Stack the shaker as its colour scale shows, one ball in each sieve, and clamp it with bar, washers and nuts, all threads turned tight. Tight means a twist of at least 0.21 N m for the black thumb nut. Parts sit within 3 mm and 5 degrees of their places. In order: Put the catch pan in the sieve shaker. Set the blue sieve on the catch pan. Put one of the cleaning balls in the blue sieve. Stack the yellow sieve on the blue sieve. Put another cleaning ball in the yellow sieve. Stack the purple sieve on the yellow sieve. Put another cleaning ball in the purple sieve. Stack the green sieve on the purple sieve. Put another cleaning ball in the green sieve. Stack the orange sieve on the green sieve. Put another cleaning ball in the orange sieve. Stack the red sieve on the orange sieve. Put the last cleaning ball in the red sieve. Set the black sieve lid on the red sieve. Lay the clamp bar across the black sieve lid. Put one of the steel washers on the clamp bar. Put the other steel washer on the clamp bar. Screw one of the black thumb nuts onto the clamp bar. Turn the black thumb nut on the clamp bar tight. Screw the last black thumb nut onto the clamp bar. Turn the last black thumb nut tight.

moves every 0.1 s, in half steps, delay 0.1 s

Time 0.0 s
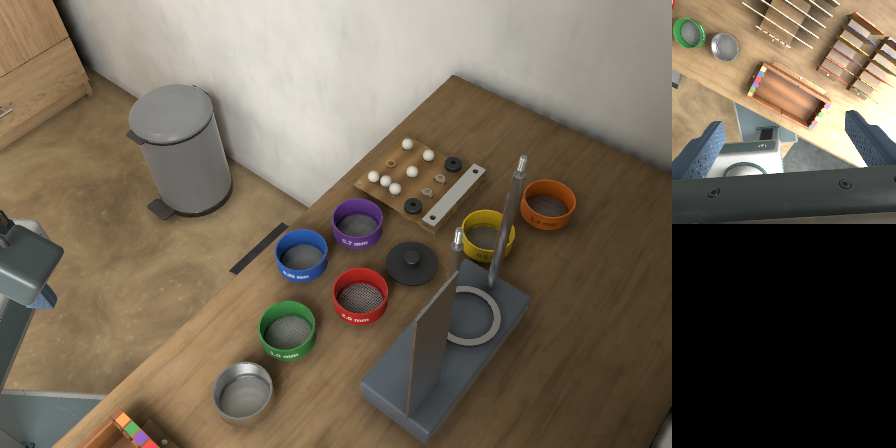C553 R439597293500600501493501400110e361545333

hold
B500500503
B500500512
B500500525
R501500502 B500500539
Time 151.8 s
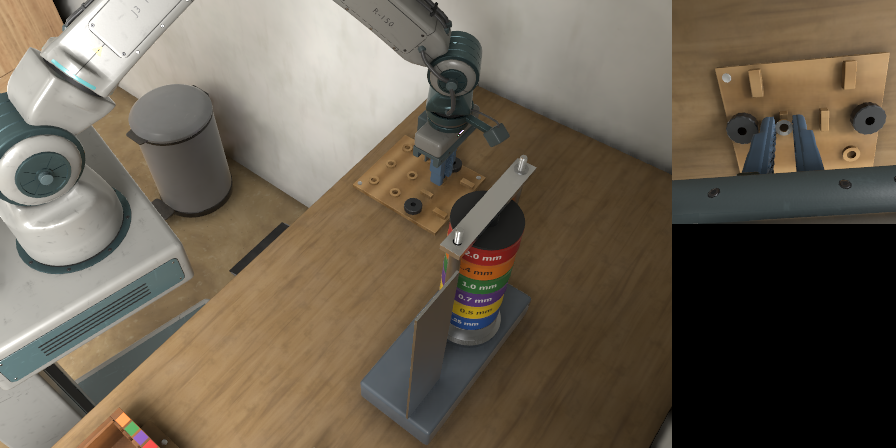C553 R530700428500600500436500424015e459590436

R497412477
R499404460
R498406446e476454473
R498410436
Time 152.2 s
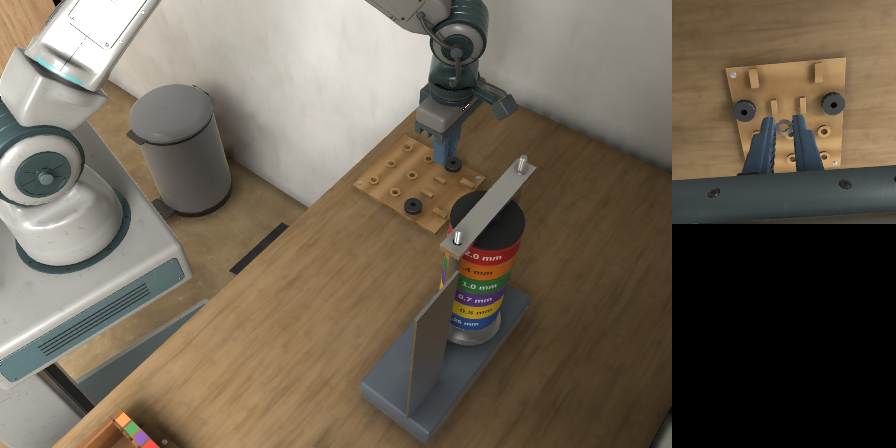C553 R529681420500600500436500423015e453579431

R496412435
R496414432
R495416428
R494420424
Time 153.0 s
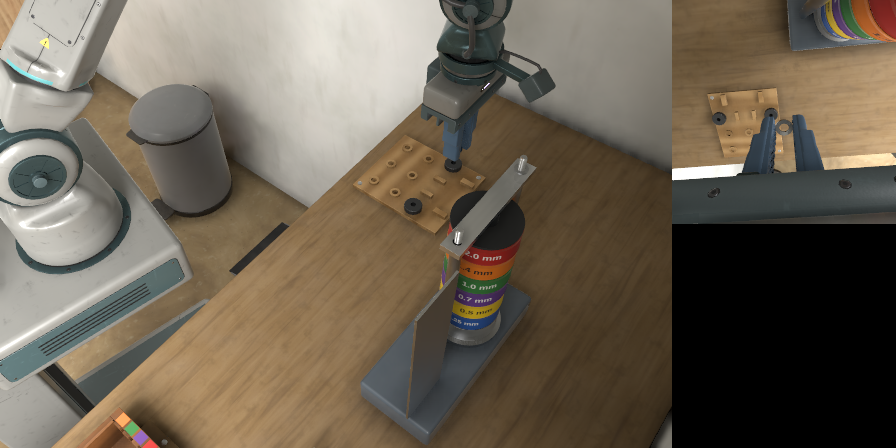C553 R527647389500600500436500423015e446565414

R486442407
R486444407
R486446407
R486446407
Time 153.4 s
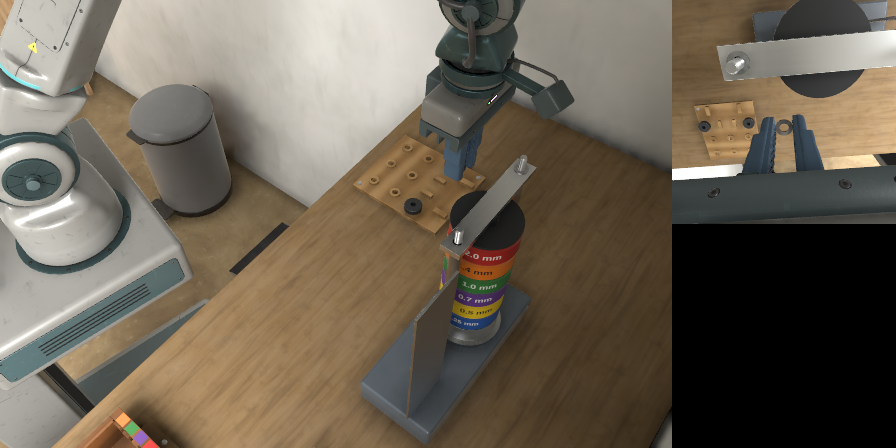C553 R524635369500600500436500423015e445562405

R486446407e508498464
R487452414
R488458426
R491470446
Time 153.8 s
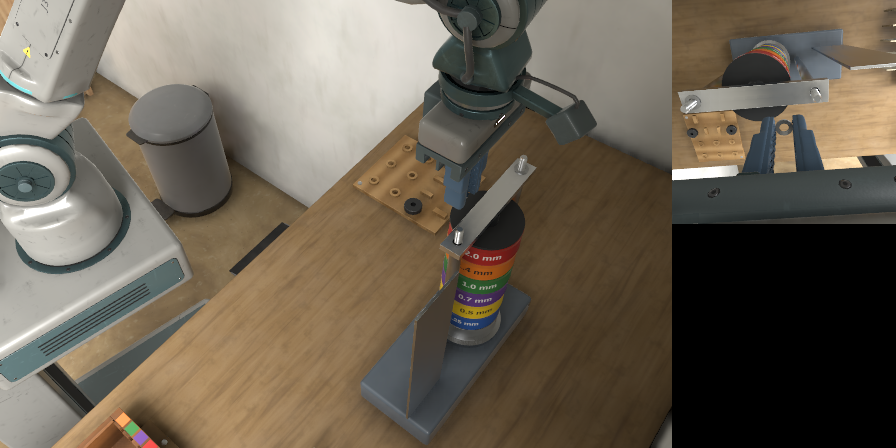C553 R522625351500600500436500423015e447561397

R495480464
R498490481
R499494488
hold
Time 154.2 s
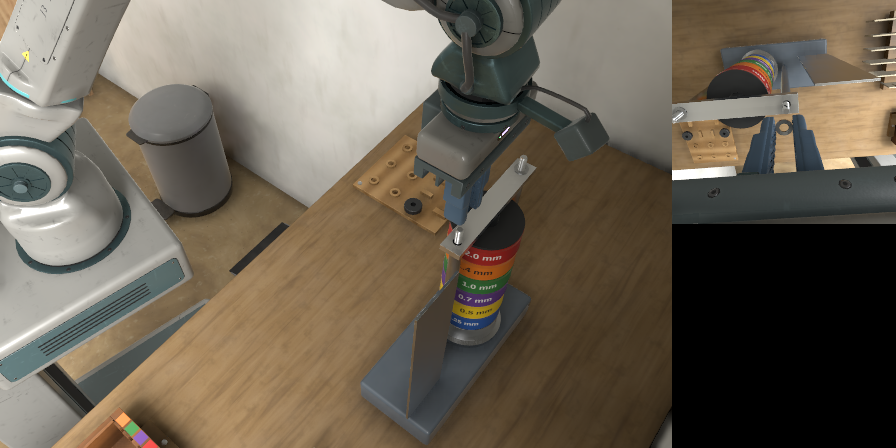C553 R521622346500600500436500423015e448562394

R499498498
hold
hold
R502514499
R503528500
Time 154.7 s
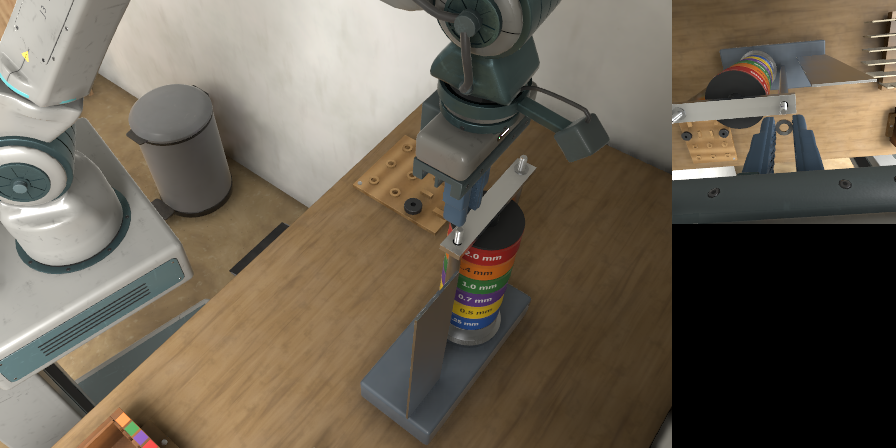C553 R521623346500600500436500423015e448562394

R503532500
R500528500
R500522500
R500518500
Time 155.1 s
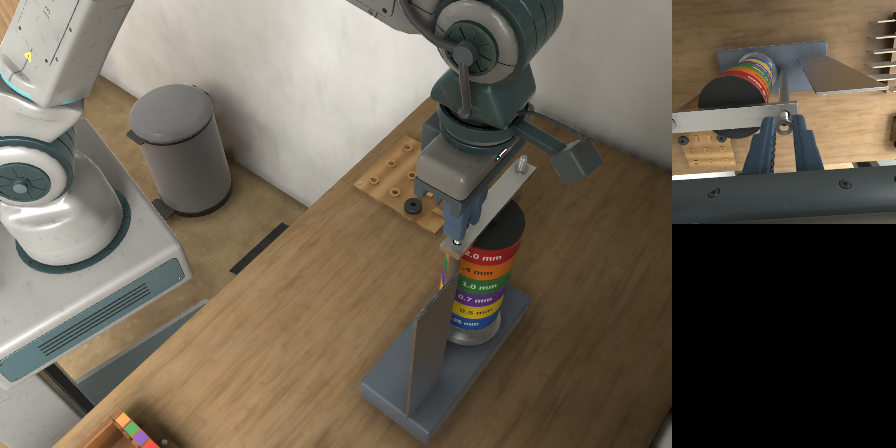C553 R521629346500600500436500423015e449563394

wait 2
R500500500
hold
R500502500
R500508500
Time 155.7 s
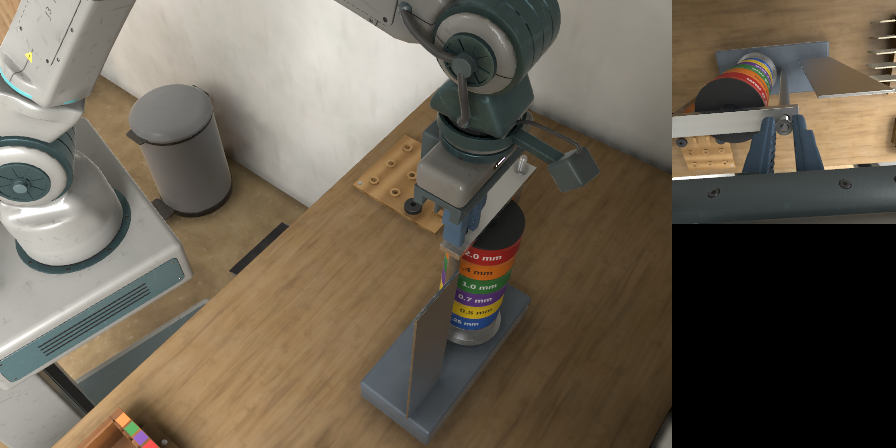C553 R521630346500600500436500423015e449563394

R500516500
R500518500
R500514500
hold
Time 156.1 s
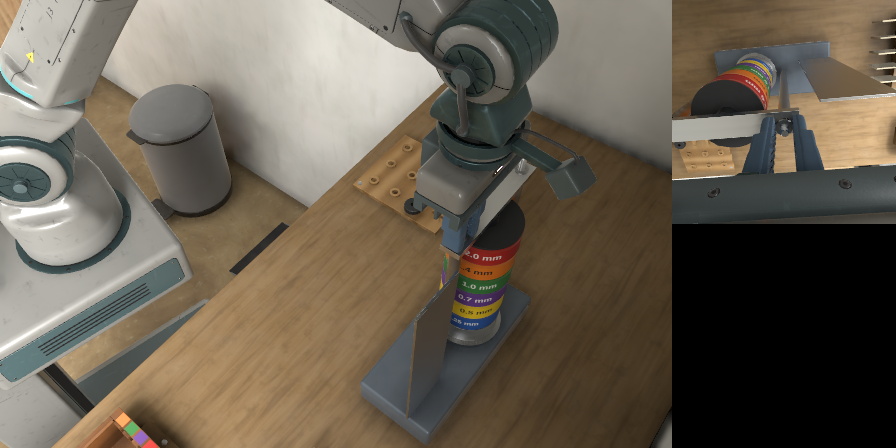C553 R521633345500600500436500423015e450563395

R500502500
hold
hold
R498500501500500500510
R498500501500500500507
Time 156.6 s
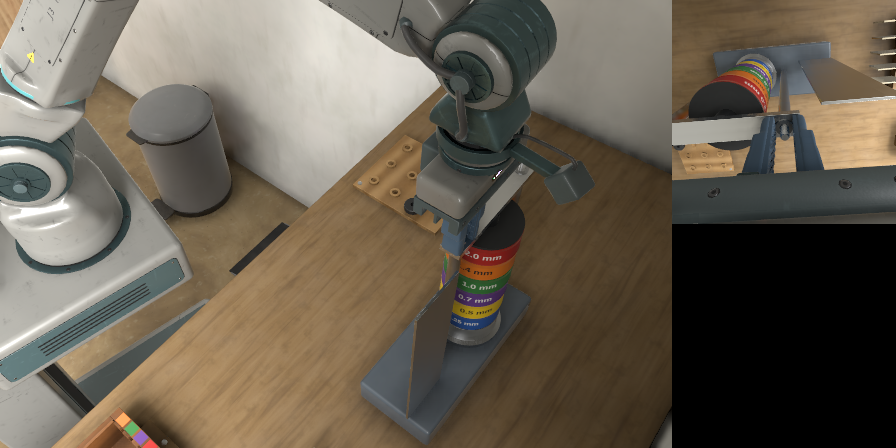C553 R521634346500600500436500423015e450563395

hold
hold
hold
hold
R500480500
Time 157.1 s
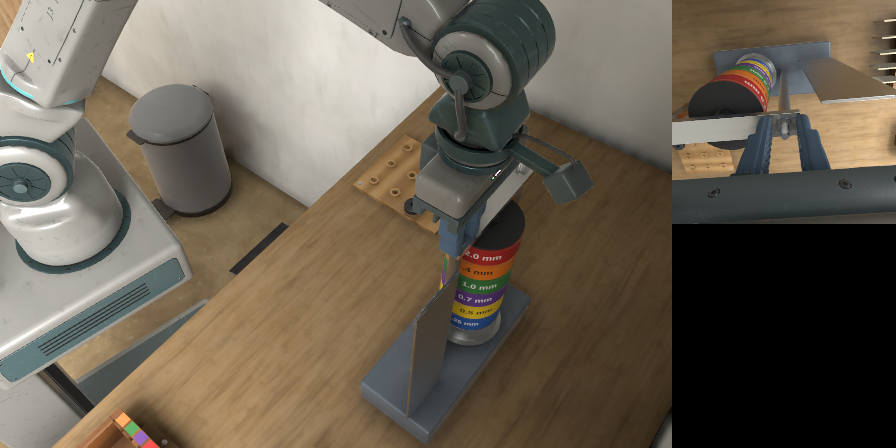C553 R521634346500600500436500423022e449563395

R497460502
R484456512
R468468530500500500518
R452488555500492500500
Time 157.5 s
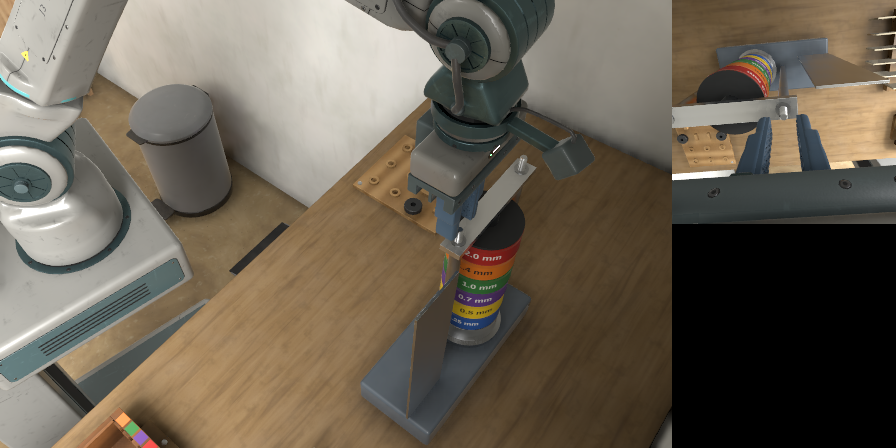C553 R518626348500600500436500423022e444560396

R446506574500484500500
R468532586500470500500
R497552588500458500500e479494529
R521566590501450502500
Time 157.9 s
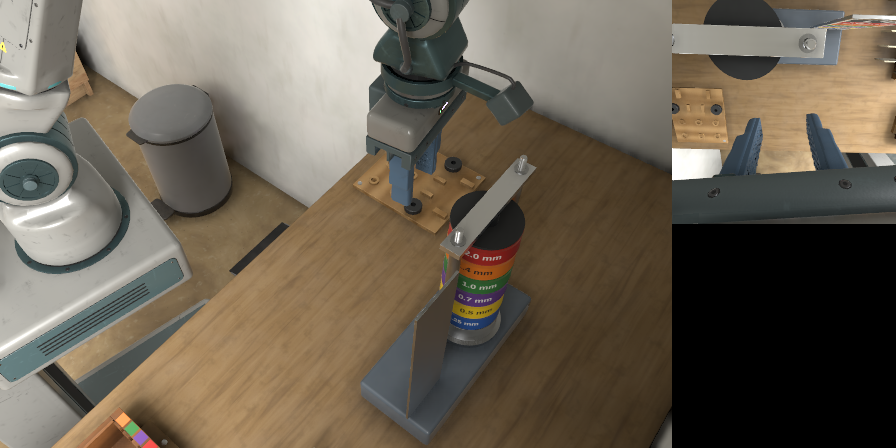C553 R511632365501600500453500412040e433554401

R530568588501448502500
R530568585500450500500
R531570582500450500500
R530570585500450500500
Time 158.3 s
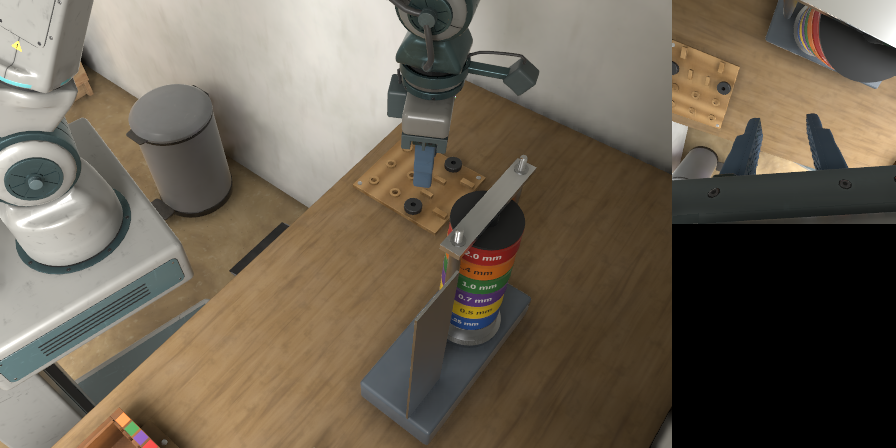C553 R517646383500600500488500401040e438558407

R530568585500450500500
R532568587502450499500
R532568584502450499500
R532568584500450500500
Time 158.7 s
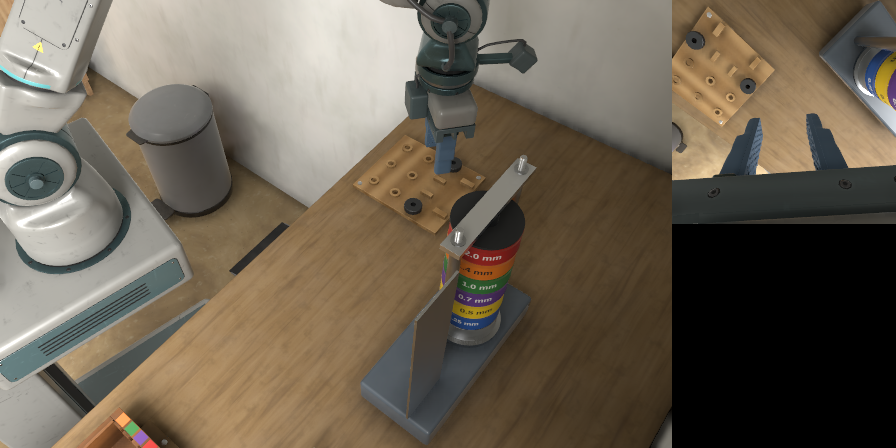C553 R524661401500600500524500403040e446564413

R530568585500450500500
R530570585502450499500
R530568585502450499500
R532568584502450499500
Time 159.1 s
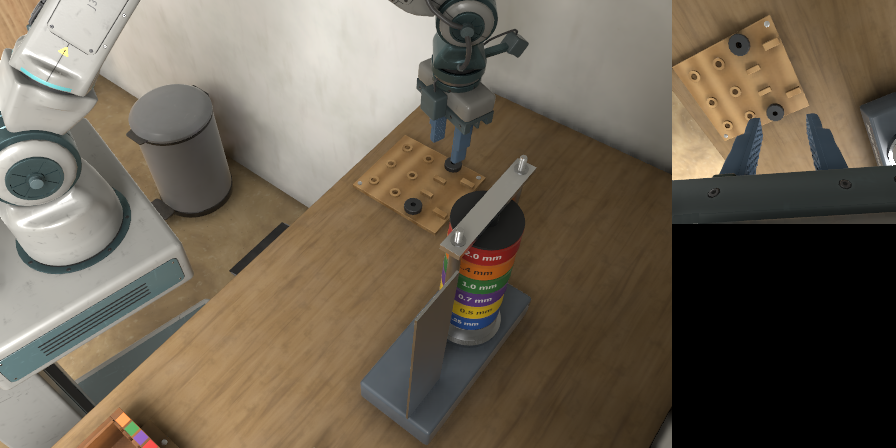C553 R530676419500600500558500418040e454573419

R531570582500450500500
R524572567500454500500e536556530
R518572549502460499500
R509560528502476499500
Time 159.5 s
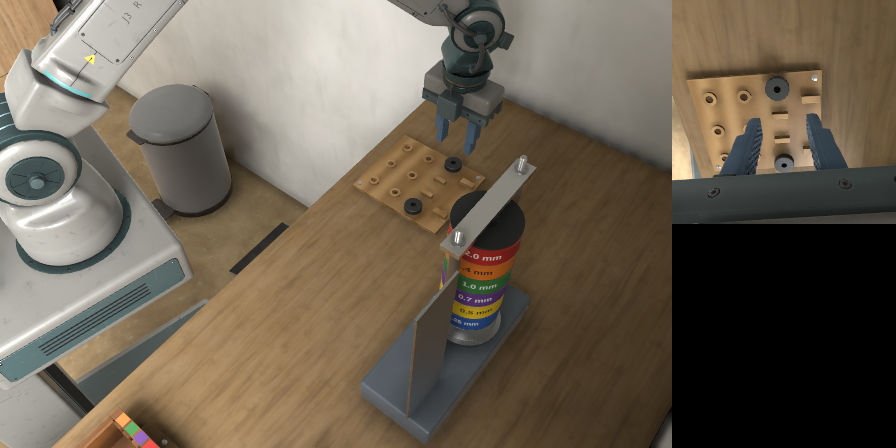C553 R535691434500600500582500442040e462585424

R504542512502490499500
R502524503
R501514502
hold
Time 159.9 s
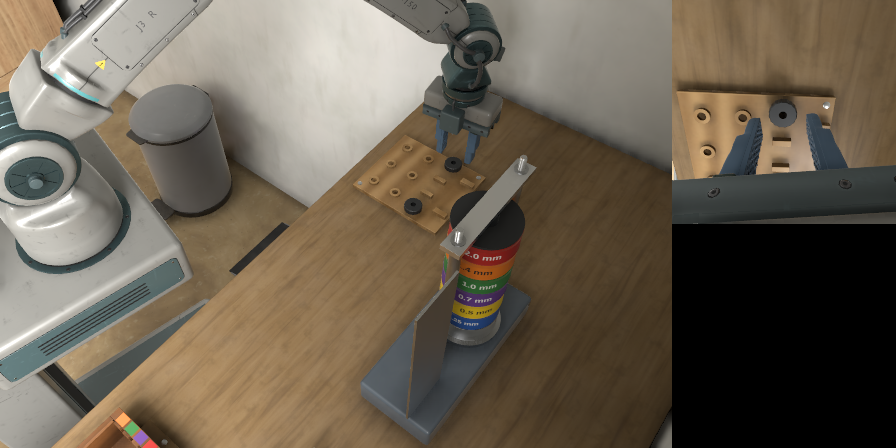C553 R536697436500600500584500446040e464589425

hold
hold
hold
R499516498
R497532500
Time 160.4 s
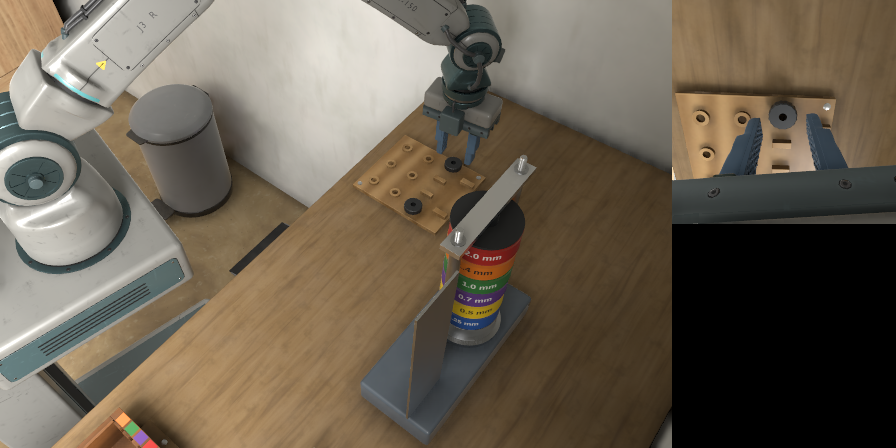C553 R536698436500600500584500446040e465589425

R498536501
R498526501
R500512500
hold
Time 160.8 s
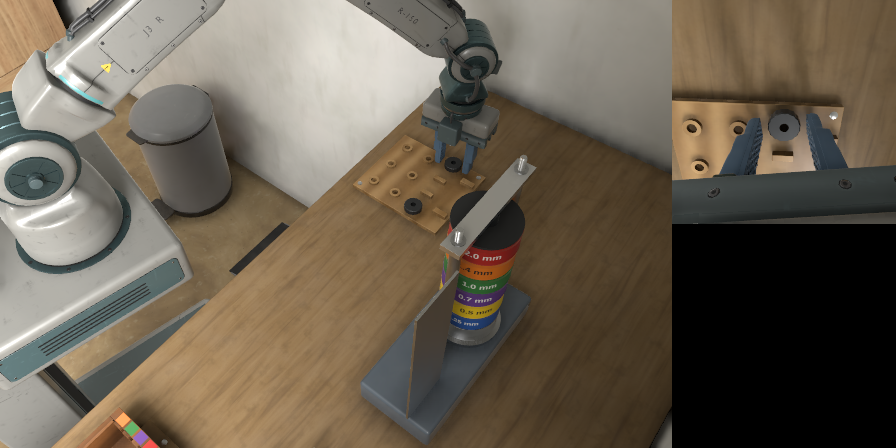C553 R535704436500600500584500446040e466592426

hold
R500500500498500501478
hold
hold
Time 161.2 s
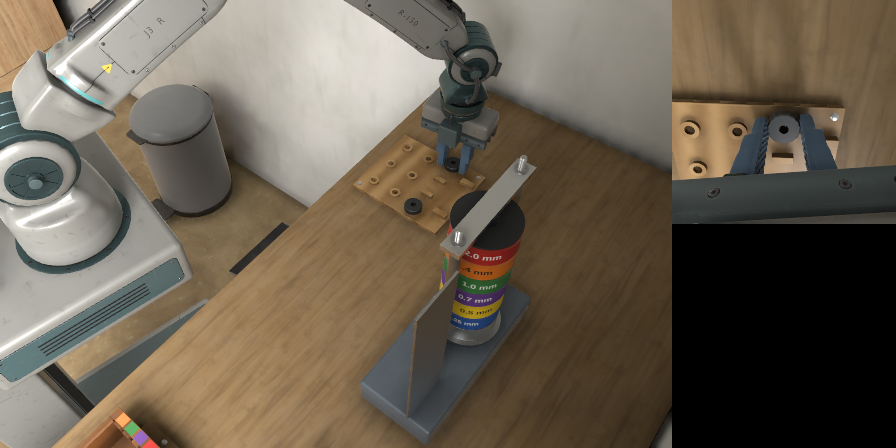C553 R535704436500600500584500446029e467592426

hold
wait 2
R500480500
R500456497502496499500
R501426484502482499500
